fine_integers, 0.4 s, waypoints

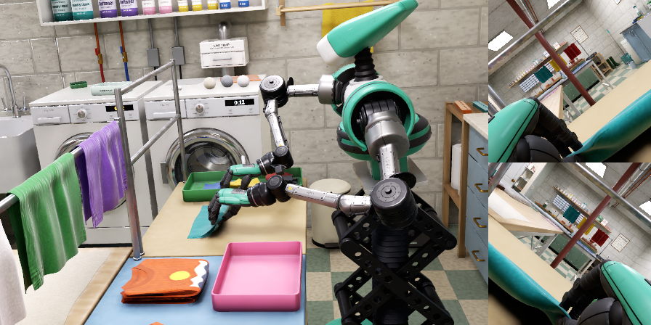R 496 18 43, 54 7 -84, 83 11 55, 0, tips 16 38 124, 22 53 125, 4 51 125, -12 50 121, -28 49 110. L 513 224 48, 55 -13 -83, -81 18 -56, 0, tips 16 -37 124, 22 -52 126, 4 -50 126, -12 -49 121, -27 -49 109. Base. Camera 330 1751 675, 6 -96 -29, -100 -4 -8
49589,1837,4259,17772,20282,6060,0,1622,3797,12354,2153,5281,12482,381,5084,12504,-1204,5010,12096,-2801,4919,10966,51303,22423,4845,-16808,21136,-6572,0,1622,-3669,12437,2185,-5178,12602,383,-4984,12587,-1219,-4853,12145,-2725,-4917,10932,0,0,0

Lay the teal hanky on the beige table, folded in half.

46847,1989,3076,17624,20041,6289,0,1688,4968,11953,2027,4648,12260,445,4733,12334,-1203,5016,12094,-2776,4964,10958,48600,22641,3631,-16675,20876,-6809,0,1520,-4389,12232,2028,-4562,12347,437,-4670,12430,-1226,-4775,12114,-2705,-4977,10910,-1,6,3
